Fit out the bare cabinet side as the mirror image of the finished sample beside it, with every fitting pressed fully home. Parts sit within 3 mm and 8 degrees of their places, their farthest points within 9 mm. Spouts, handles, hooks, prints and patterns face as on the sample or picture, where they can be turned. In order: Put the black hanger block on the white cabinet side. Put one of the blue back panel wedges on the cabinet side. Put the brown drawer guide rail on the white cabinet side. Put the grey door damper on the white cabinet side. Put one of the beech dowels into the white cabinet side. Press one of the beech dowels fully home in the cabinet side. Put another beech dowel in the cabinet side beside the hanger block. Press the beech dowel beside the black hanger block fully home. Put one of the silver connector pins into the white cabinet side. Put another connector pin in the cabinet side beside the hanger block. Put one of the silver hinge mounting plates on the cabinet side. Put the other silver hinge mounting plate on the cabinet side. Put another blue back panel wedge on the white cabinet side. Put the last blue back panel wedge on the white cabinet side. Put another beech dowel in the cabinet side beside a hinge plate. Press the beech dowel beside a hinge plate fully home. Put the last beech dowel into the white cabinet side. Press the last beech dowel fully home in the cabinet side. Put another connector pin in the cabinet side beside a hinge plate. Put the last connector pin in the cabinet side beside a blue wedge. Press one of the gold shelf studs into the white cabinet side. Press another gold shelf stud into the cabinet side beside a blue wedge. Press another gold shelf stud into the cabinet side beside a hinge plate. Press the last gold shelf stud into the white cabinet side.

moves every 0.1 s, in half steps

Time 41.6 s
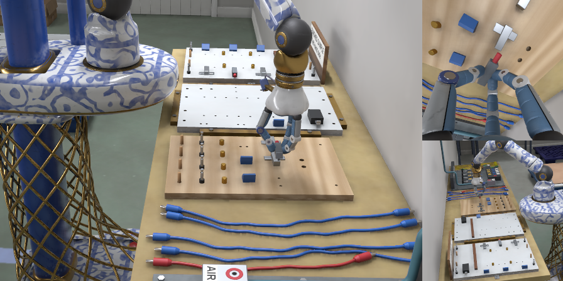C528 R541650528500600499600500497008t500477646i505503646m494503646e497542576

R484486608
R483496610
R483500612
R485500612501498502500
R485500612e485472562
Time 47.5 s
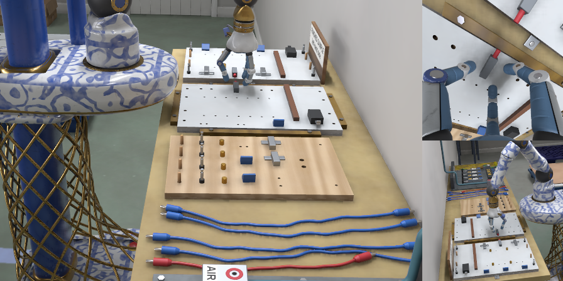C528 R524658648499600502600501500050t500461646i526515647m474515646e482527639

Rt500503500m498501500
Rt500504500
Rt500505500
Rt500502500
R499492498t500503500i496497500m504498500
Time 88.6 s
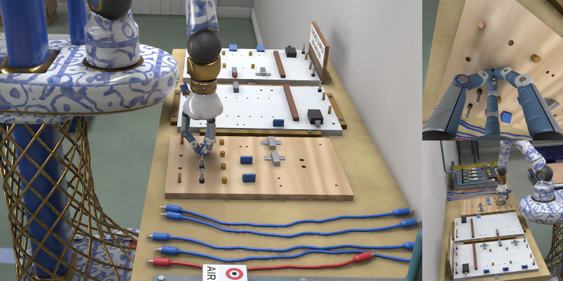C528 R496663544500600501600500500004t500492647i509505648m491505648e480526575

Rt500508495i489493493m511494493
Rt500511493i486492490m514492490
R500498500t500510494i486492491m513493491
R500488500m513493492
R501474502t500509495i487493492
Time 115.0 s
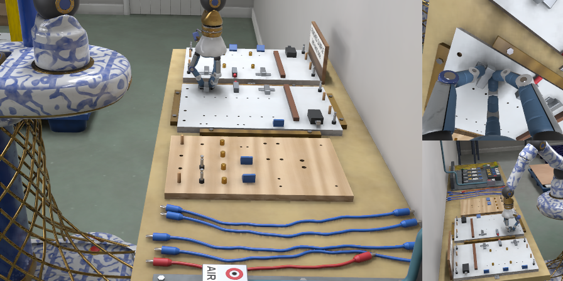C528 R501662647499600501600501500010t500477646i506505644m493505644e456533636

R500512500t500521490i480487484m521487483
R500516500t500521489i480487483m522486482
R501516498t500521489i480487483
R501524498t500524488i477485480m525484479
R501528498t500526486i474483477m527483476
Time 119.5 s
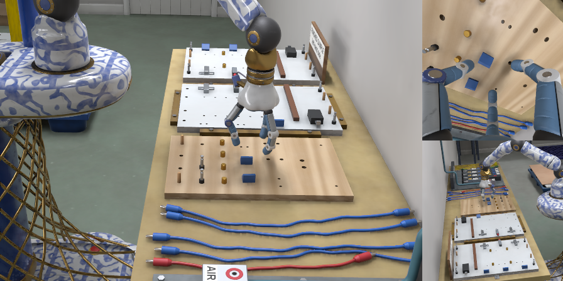C528 R527654537500600500600500501069t500457646i537521647m463521646e472547578

R498530499t500505500i496497500m504498500
R498540501500502500500t500505500
R498540501t500505500i496497500m504498500
R498532499t500505500i496498500m504498500
R500524500t500505500i495498500m504498500
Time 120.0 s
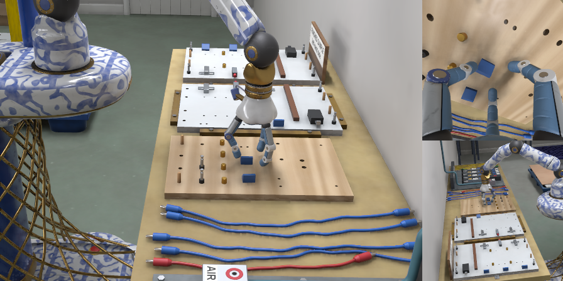C528 R527662537500600500600500501059t500463647i533518647m467519646e475551577

R500512500t500501500i495498500m504498500
Rt500499500i496498500m504497500
Rt500499500i496497500m504497500
Ri496497500m504498500
Ri496497500m504498500
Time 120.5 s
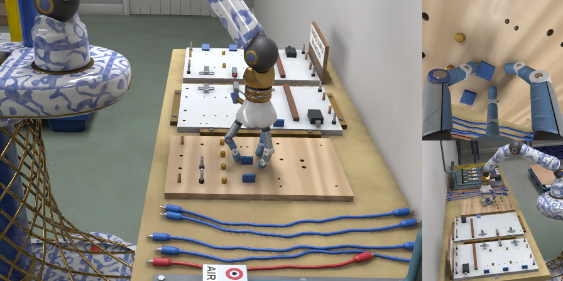C528 R527664537500600500600500501048t500464647i526515647m473515646e475552577

Ri496498500m504498500
Ri496498500m504498500
Ri496498500m504498500
Ri496498500m504498500
Ri496498500m504497500
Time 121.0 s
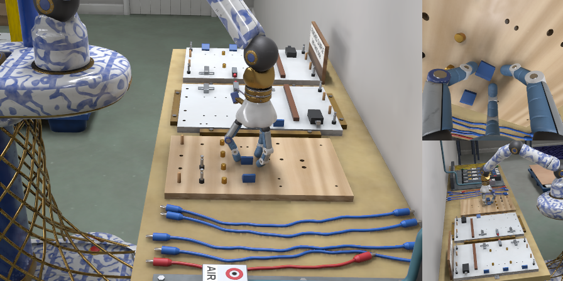C528 R527664537500600500600500501040t500464647i520512647m479512646e475552577

Ri496498500m504497500
Ri496497500m504497500
Ri496497500m504498500
Ri496497500m504498500
Ri495498500m504498500
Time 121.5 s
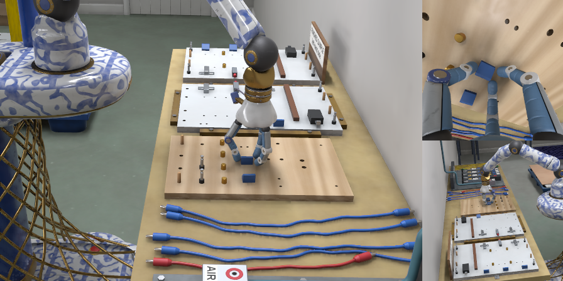C528 R527664537500600500600500501031t500464647i514508647m484509647e475552577

Ri495498500m504498500
Ri495498500m504498500
Ri495497500m504497500
Ri495497500m504497500
Ri495497500m505497500
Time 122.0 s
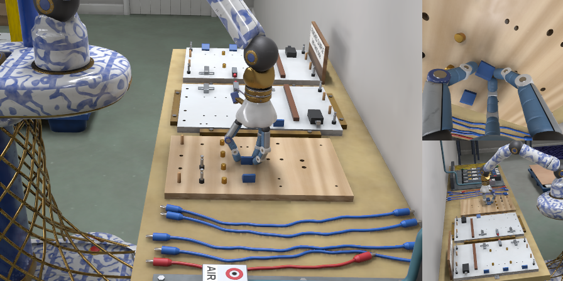C528 R527664537500600500600500501023t500464647i509505647m489506647e475552577

Ri500499499m505497500
Rm506497500
Rt500505499i493496496m505497497
Rt500512497i484491492m511493492
R500498500t500518494i478488485m518489485
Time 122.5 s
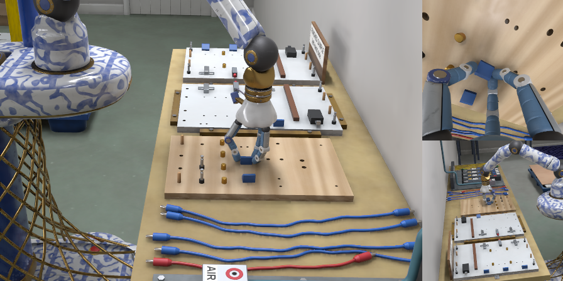C528 R527664537500600500600500501018t500464647i506504647m493504647e475552577

R500488500t500518494i479488485m519489485
R500474500t500518494i480487485m520489485
R500456506i480488485
R499444518
R498444548
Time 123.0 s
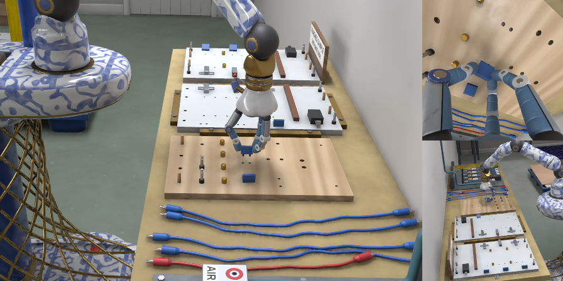C528 R527656539500600500600500500016t500465646i504503646m493503646e473547579

R499452579
R500470602
R498488610
R497498612
R500500611
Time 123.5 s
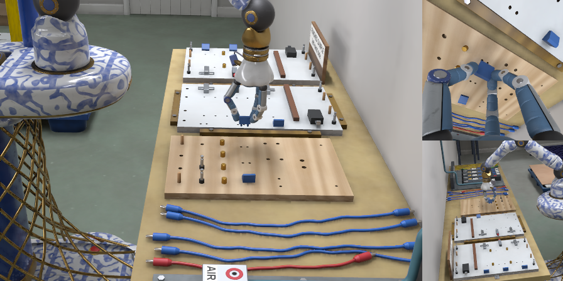C528 R526649564500600500600500500016t500465646i504503646m493503646e469537593

R499502606
R498508596500502500500
R498520575
R498530554
R500532529
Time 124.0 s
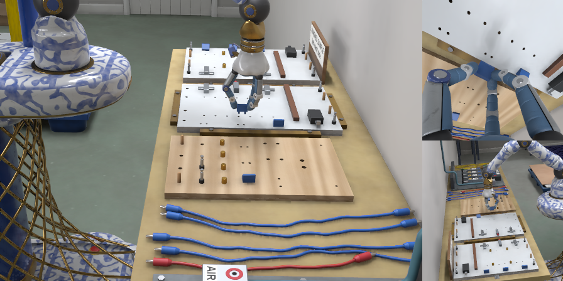C528 R526653586500600499600500500016t500465646i504503646m493503646e468536605

R501526511
R500516500
hold
hold
hold
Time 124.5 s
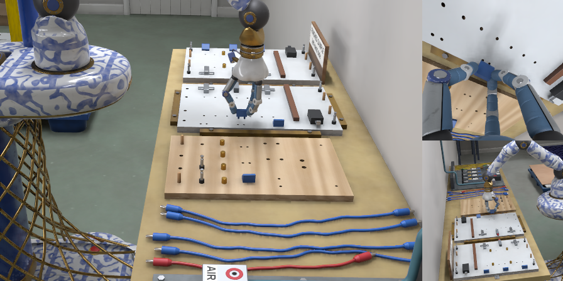C528 R526657587500600500600500500016t500465646i504503646m493503646e470538605

R499510502499494502500
R499520502501490502500
R499520502
R500514500
R500512500
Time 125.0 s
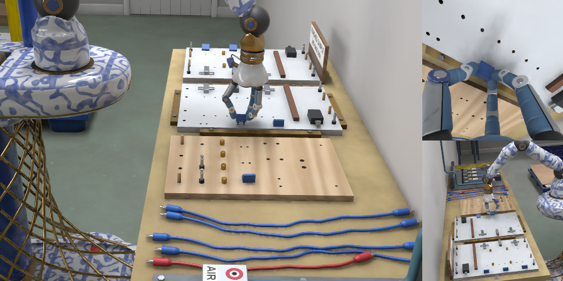C528 R526661587499600500600501504016t500465646i504503646m493503646e472540604

R500512500
R500508500e504506507
hold
hold
hold
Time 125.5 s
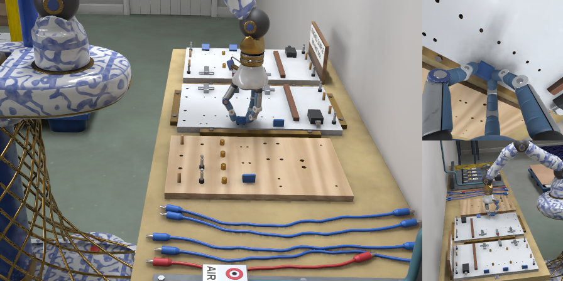C528 R526662588499600500600501504016t500465646i504503646m493503646e472541605

R500506500t500521493i476486481m523487482
R500512500t500531487i467480468m533482469
R500516500t500533485i466479465m534481466
R500516500
R500524500
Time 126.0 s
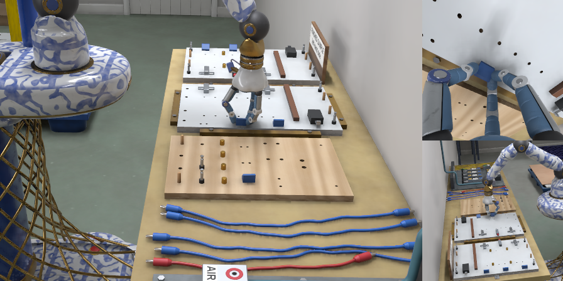C528 R526664587499600500600501504014t500466646i503503646m494503646e473542605

R500528500
R500528500
hold
hold
R498510499t500517495i481488486m520489486
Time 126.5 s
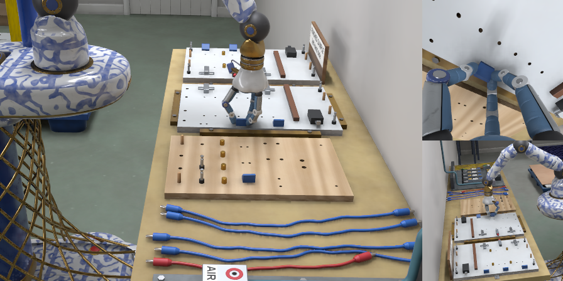C528 R526664587499600500600501504014t500465645i503503645m494502646e474543605

R498498499t500501500i499500500m501500500
R498496499t500499500i501500500m499500500
Rt500499500i501500500m499501500
R500498500t500499499i501500499m499500499
R500496500t500498500i502500499m499500499
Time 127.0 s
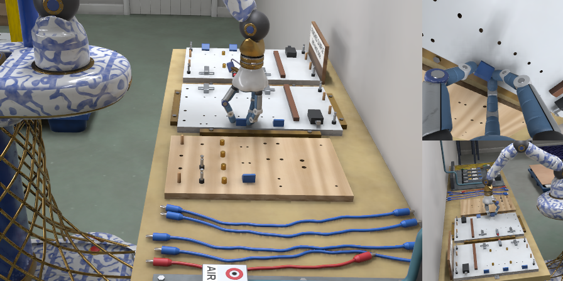C528 R526664587499600500600501504021t500462646i505505646m491504646e473542605

R500484500t500491500i512506499m490506499
R499470498t500485501i521511501m480512500
R500454487t500483501i529516501m473516500
R500444471t500490501m479512501
R502452440t500497500m488507500
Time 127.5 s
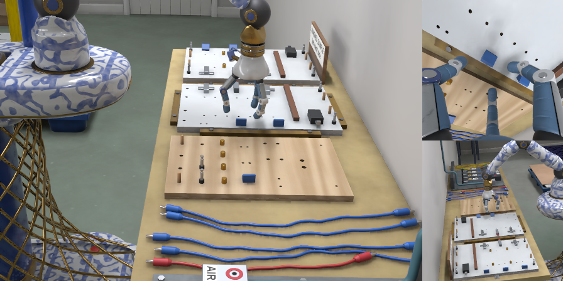C528 R526653583500600500600500504073t500445647i533520647m466519646e469537604

R502468411t500502500
R502486392t500504500
R501496387500502500500t500504500
R501500387t500504500
R501500385t500504500
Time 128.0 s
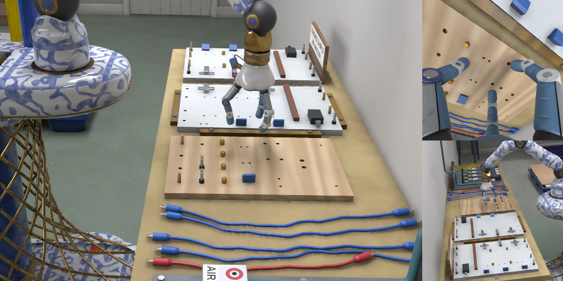C528 R526651558499600501600501503075t500449647i537522646m463521646e470539589

R501500385t500505500
R503500388t500505500
R502500392499502498500t500505500
R500500396t500504500
R500502410
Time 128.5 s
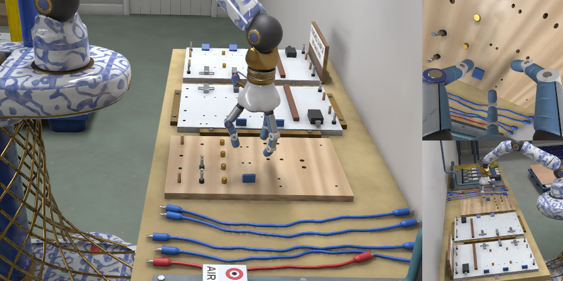C528 R527650527500600500600500502070t500457647i537522646m463521646e471548573

R502506425498502499500e507538462
R501512448e508534475
R501518469
R500514485
hold
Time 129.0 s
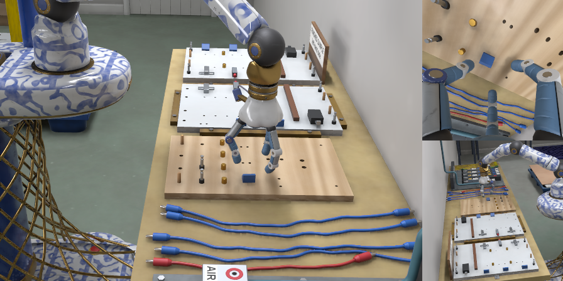C528 R527654517500600500600500501069t500457647i537522646m463521646e472556566

hold
hold
hold
R499514502500498500500t500503500i498498500m502499500
R499528502500494500500t500505500i496497500m504498500
R499540502500492500500t500506500
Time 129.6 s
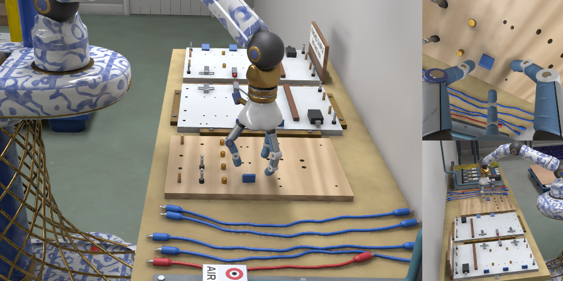C528 R527656517500600500600500503065t500460647i535520646m464520646e473557566

R499540502t500506500i496498500m504498500
R499534502t500506500i496498500m504498500
R500524500t500506500i496498500m504498500
R500512500501498498500t500501500i496498500m504498500
Ri496498500m504498500
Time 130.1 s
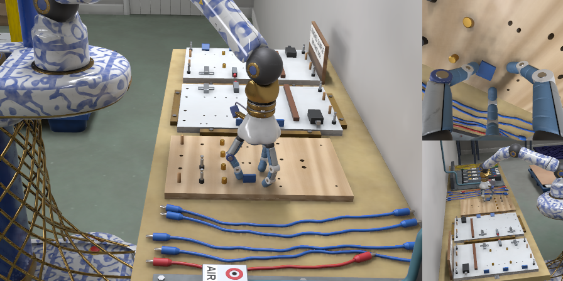C528 R527664517500600500600500506053t500466647i530517646m470517646e474561565

Ri496498500m504498500
Ri496498500m504498500
R500500500i496498500m504498500
Ri496498500m504498500
Ri496497500m504498500
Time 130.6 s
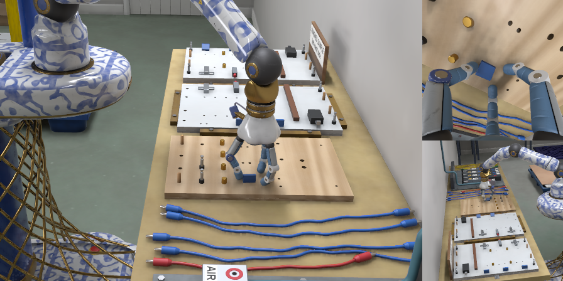C528 R527664517500600500600500506045t500464647i524514646m475514646e474560564

Ri496497500m504498500
Ri496497500m504498500
Ri496498500m504498500
Ri496498500m504498500
Ri496498500m504497500
